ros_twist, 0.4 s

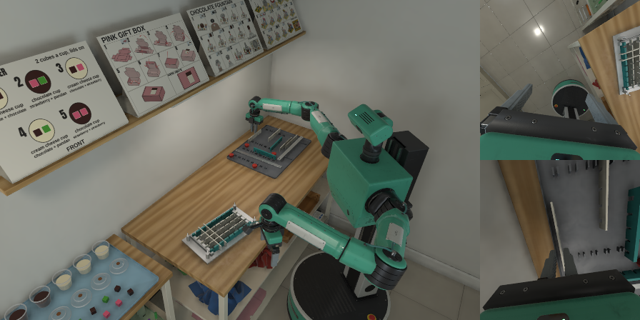R 288 -913 68, 0 -1 -100, -66 75 0, 15. L 587 273 320, 0 0 -100, 0 -100 0, 110. Base. Camera 917 1061 1329, -21 -78 -59, -97 25 2

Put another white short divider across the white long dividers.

right_twist: {linear: {x: -0.002, y: 0.001, z: -0.051}, angular: {x: 0.00, y: 0.00, z: 0.00}}
right_gripper: {position: 0.015}
left_twist: {linear: {x: 0.000, y: 0.000, z: 0.000}, angular: {x: 0.00, y: 0.00, z: 0.00}}
left_gripper: {position: 0.110}
cmd_vel: {linear: {x: 0.000, y: 0.000}, angular: {z: 0.000}}
